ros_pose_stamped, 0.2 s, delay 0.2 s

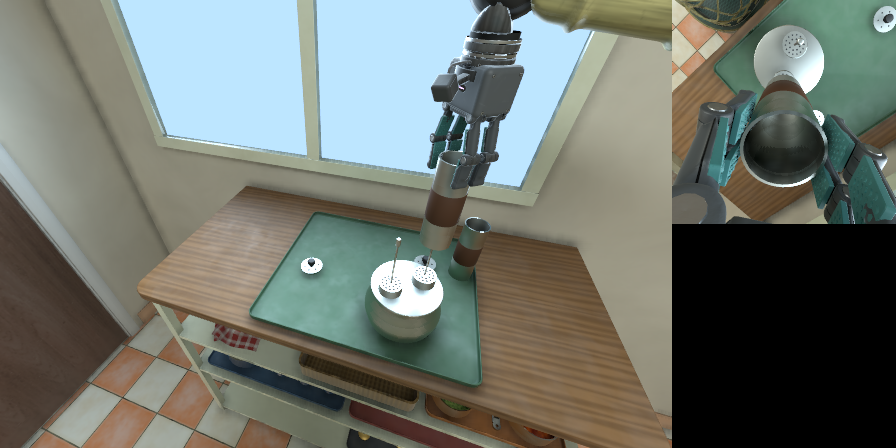R 574 -110 390, 0 1 -100, 91 42 1, 56. Base. Camera 135 13 602, 77 12 -62, 16 -99 0
pose: {position: {x: 0.5740, y: -0.1097, z: 0.3904}, orientation: {x: -0.536, y: -0.844, z: -0.004, w: 0.001}}
gripper: {position: 0.0560}
base: {forward: 0.0000, left: 0.0000, turn_left: 0.000}

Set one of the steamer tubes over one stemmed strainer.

pose: {position: {x: 0.5747, y: -0.1091, z: 0.3095}, orientation: {x: -0.536, y: -0.844, z: -0.006, w: 0.003}}
gripper: {position: 0.0463}
base: {forward: 0.0001, left: 0.0000, turn_left: 0.000}
